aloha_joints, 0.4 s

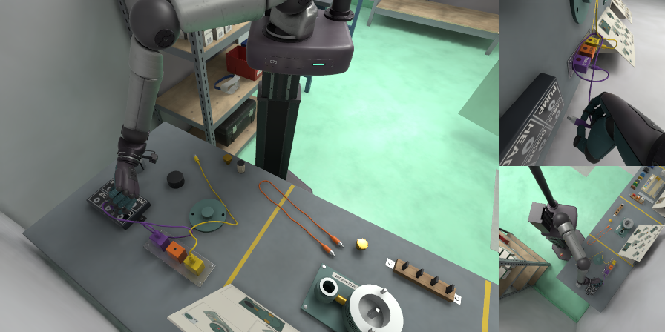R joints 53 92 -16 69 -58 -70 -46, 477 -460 79, 66 -59 -47, 67 74 -1, 1, tips 18 35 106, 19 57 107, 7 45 63, -10 43 55, -22 42 51. Torso joints 905. Base. Camera 834 -36 752, -64 -6 -77, -9 100 0
[0.923, 1.602, -0.278, 1.203, -1.009, -1.215, -0.805, 0.01, 0.018, 0.035, 0.106, 0.019, 0.057, 0.107, 0.007, 0.045, 0.063, -0.010, 0.043, 0.055, -0.022, 0.042, 0.051, 0.905, 0.000, 0.000, 0.000]

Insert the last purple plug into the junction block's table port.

[0.927, 1.633, -0.276, 1.169, -1.004, -1.207, -0.805, 0.00, 0.020, 0.045, 0.101, 0.021, 0.048, 0.102, 0.007, 0.044, 0.062, -0.010, 0.043, 0.055, -0.022, 0.043, 0.051, 0.905, 0.000, 0.000, 0.000]
